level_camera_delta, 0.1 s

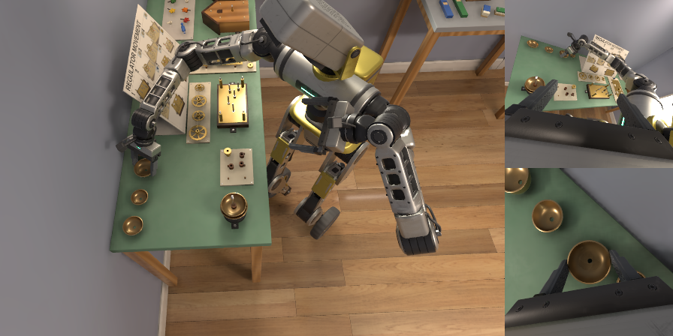R -401 1091 581, -21 92 -34, -85 0 52, 75. L 116 712 500, -77 47 42, 28 -34 90, 110. Base. Camera 1118, -1 88 47, 100 1 0

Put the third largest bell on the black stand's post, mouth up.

R504473498500500500489 L500500500 B500500500
